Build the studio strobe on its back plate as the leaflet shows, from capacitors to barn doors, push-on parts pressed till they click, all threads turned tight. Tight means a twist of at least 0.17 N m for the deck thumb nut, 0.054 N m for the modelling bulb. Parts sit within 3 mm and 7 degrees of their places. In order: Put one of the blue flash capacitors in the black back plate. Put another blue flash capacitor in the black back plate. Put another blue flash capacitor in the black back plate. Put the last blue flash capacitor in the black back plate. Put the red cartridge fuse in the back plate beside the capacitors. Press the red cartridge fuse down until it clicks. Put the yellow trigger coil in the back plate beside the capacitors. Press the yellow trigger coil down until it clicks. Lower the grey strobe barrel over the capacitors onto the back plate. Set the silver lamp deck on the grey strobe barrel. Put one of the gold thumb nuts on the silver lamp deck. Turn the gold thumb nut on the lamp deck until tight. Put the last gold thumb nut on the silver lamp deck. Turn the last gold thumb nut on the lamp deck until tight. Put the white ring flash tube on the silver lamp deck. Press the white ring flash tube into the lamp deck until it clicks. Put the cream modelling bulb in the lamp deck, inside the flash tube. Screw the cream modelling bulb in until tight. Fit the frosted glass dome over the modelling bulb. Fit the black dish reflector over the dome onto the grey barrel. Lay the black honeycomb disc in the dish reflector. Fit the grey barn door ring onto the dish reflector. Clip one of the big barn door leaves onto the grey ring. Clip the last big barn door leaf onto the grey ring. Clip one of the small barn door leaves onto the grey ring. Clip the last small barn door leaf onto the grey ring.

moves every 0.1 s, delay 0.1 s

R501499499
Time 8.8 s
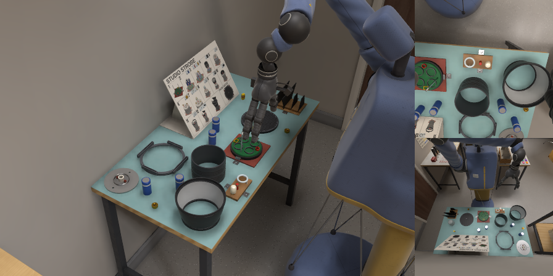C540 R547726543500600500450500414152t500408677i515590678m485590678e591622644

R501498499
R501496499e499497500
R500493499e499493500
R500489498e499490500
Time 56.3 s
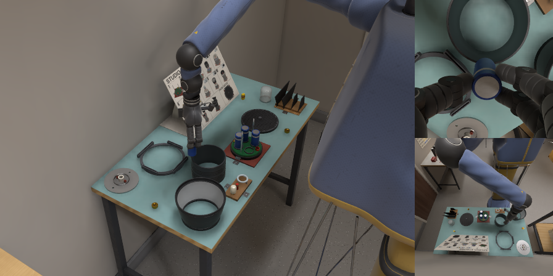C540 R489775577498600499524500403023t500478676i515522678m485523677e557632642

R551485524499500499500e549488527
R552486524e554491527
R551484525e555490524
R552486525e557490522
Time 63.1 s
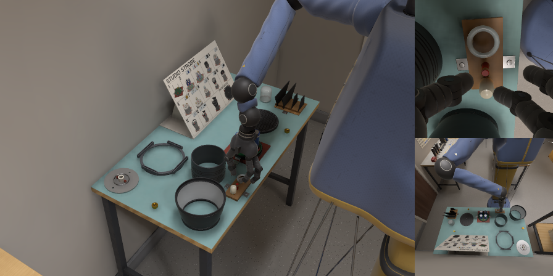C540 R531803557489599489578502437041t500476676i515557678m485523678e581663652

R502524499
R501518499e502511498
R501510498e501505499
hold
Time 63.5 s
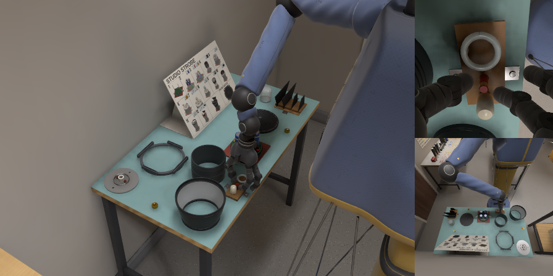C540 R532812557490599489578501437041t500476676i515557678m485523678e581669651

hold
hold
Rt500511500m500490500
Rt500512500m500487499
Rm500487499
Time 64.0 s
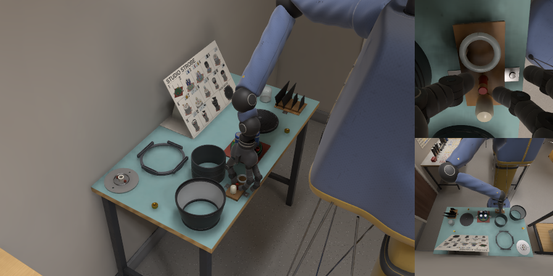C540 R532813556489599489578501437035t500480677i515557678m485519678e581669650

Rm500492499
Rt500504499m500491498
R500499499t500506499m500488497
Rt500508498m500485495
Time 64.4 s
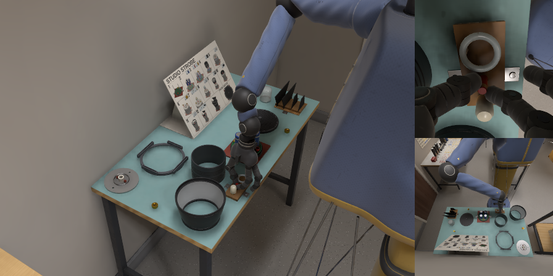C540 R532813556489599489578501437026t500486677i515557678m485512678e581669650

Rt500510497m500483493
Rt500511496m500481491
Rt500513495m500480490
hold
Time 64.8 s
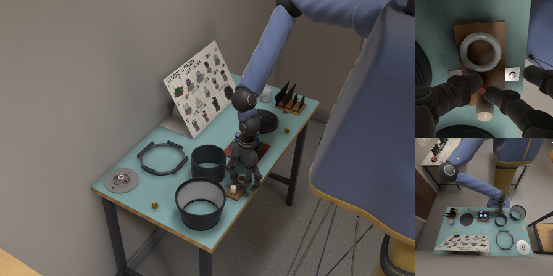C540 R532813557489599489578501437025t500486678i515557678m485511678e581669650

hold
R500494499t500502499i500495500m500499500
R500488499
R500485499i500495500m500499500
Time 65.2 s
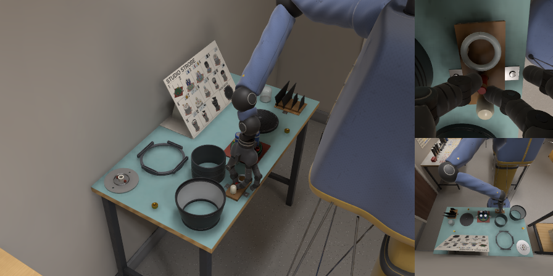C540 R532812557489599489578502437025t500486678i515555678m485512679e581669651

R501486499500501500500i500495500
R503486502499503500500i500495500
R505485505499504500500i500495500
R506484508499505501500i500495500
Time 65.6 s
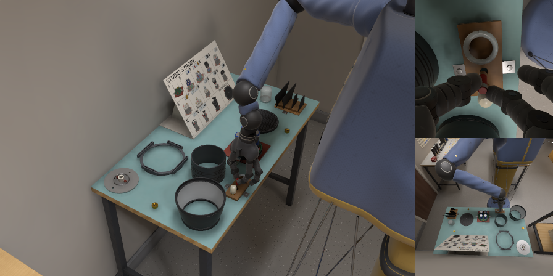C540 R533806558489599489576501435022t500486678i515549678m485513679e583665652

R507484509499507502500i500495500e522489511
R509487512499508502500i500495500
R510490514498509501500i500495500
R511493517498511502500i500495500
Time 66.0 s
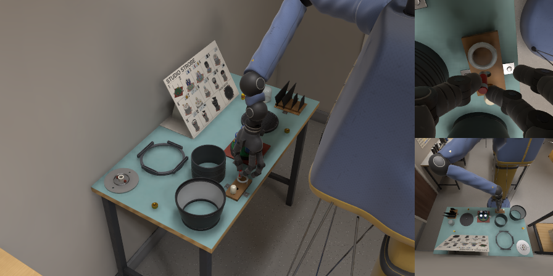C540 R536800563485598488568501427020t500486678i515544678m485513679e592661657

R513496519499513503500i500495500
R515498519499513503500i500495500
R515499520498513503500i500495500e544497509
R514499520498513503500i500495500
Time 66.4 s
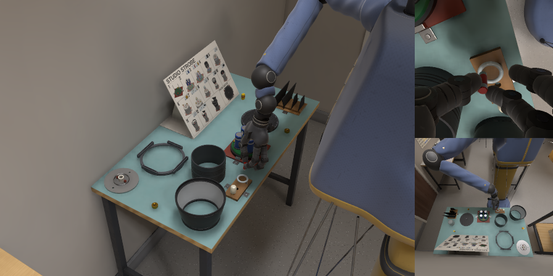C540 R542799572479597489553502415017t500486678i515538678m485513679e609660662

R514499520499513503500i500495500
R514499520499513504500i500495500
R514498520499513504500i500495500
R515499519499513503500i500495500
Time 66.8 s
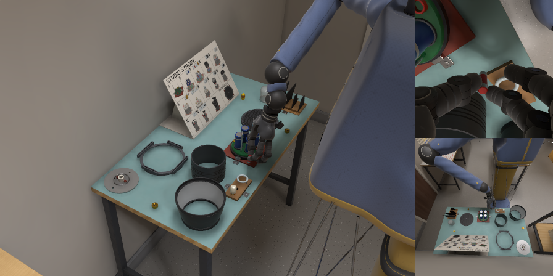C540 R547799582473596492535502406014t500486678i515533678m485513679e628660665

R515499519500513503500i500495500e540496502
R514499520500513504500i500495500e539495500
R514499519500513504500i500495500
R513499518500513504500i500495500
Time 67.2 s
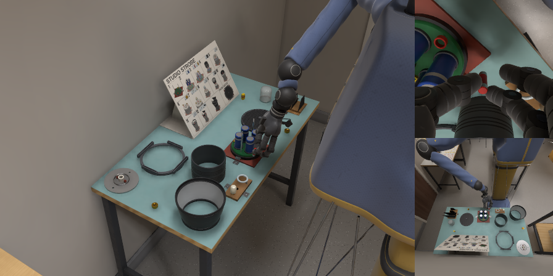C540 R553799590468595496517502402012t500486678i515528678m485513679e644658665

R512498517500512503500i500495500
R511498515501510503500i500495500
R510499513501509503500i500495500
R509499512501509503500i500495500
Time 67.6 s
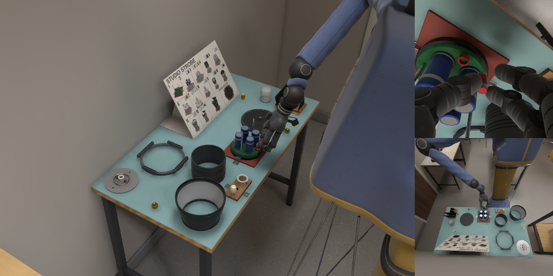C540 R559799599463593503497503400009t500486678i515521678m485513679e657658664

R507499511501508502500i500495500
R504500509500505501500i500495500
R500501506500503501500i500495500
R498501505501502501500i500495500
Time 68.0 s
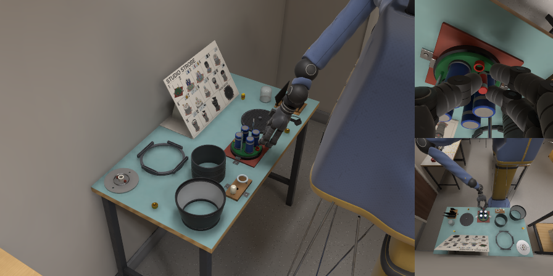C540 R561799605461592507487503401006t500486678i515516678m485513679e664657663

R498500505501502501500i500495500
Ri500495500
Ri500495500
R500499499t500506498i500498499m500494498
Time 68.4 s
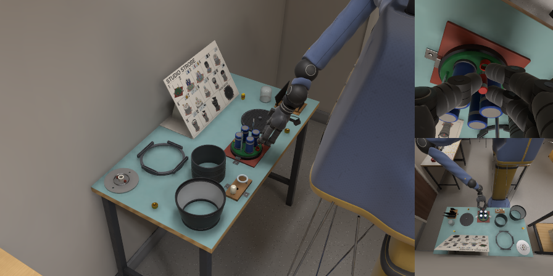C540 R560799606460591509485503401003t500486678i515510678m485513679e664657663

Rt500513494i500494496m500489495
Rt500519491i500490495m500484493
Rt500520490i500489495m500481492
Rt500518491m500480491
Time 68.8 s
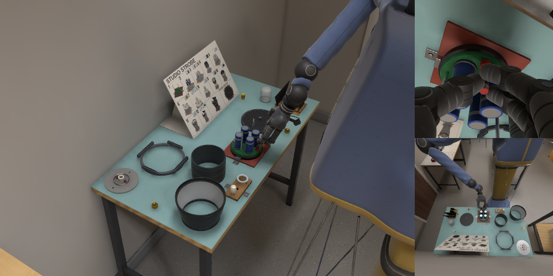C540 R560800607460591509485503401000t500490676i515503675m485514679e664657663

hold
Rt500517492
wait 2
Ri500508501
Ri500507500
Ri500507500m500479491
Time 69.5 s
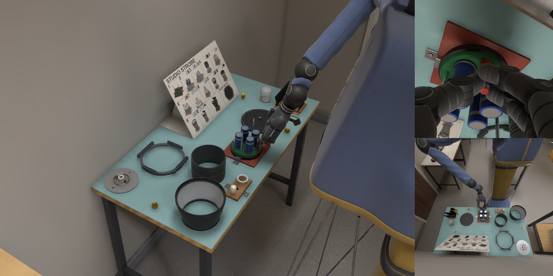C540 R560800607460591509485503401000t500491676i515504675m485514679e664657663

Ri500509501
Rt500515492i500510502
Ri500510502
Ri500510502
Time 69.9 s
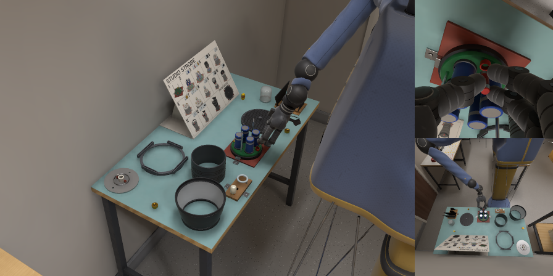C540 R560800607460591509485503401001t500491676i515515676m485514679e664657663

hold
hold
hold
R499503499500501501500e499499501
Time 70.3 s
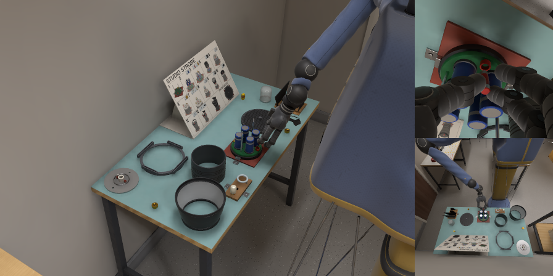C540 R560800607460591509485503401005t500491676i515522677m485514679e664657663

R497507499500501502500
R496507499500500503500
R497506498
hold
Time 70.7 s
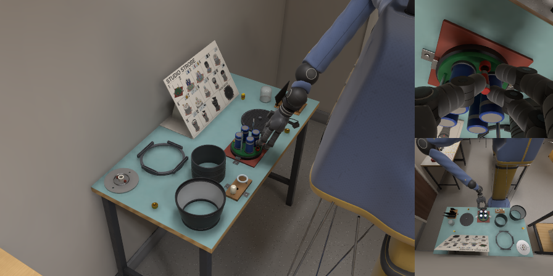C540 R559803607458590509484502401005t500491676i515523677m485514679e663659663

R501500499501501501500
hold
R500499499
hold
